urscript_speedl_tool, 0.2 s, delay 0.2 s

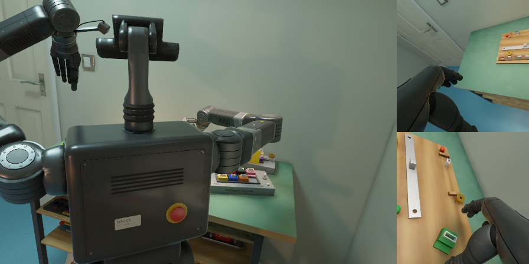R -1 518 1205, 0 100 0, -53 0 85, 91, tips 15 -5 124, 24 102 125, 6 101 125, -9 41 66, -21 39 59. L -371 171 823, 0 100 0, 40 0 -92, 96, tips 15 12 123, 21 -106 124, 4 -106 125, -13 -107 122, -28 -104 102. Base. Camera 598, 3 34 94, 100 -9 0

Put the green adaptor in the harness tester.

speedl(in_tool([0.001, 0.000, 0.025, 0.00, 0.00, 0.00]), a=5) # right
rq_move(110) # right
set_thumb([0.000, 0.038, 0.000]) # right
set_index([0.000, -0.041, 0.001]) # right
set_middle([0.000, -0.040, 0.000]) # right
set_ring([0.000, 0.000, 0.000]) # right
set_little([0.000, 0.000, 0.000]) # right
speedl(in_tool([0.000, 0.000, 0.000, 0.00, 0.00, 0.00]), a=5) # left
rq_move(0) # left
set_thumb([0.000, 0.000, 0.000]) # left
set_index([0.000, 0.000, 0.000]) # left
set_middle([0.000, 0.000, 0.000]) # left
set_ring([0.000, 0.000, 0.000]) # left
set_little([0.000, 0.000, 0.000]) # left
set_base([0.000, 0.000, 0.00])
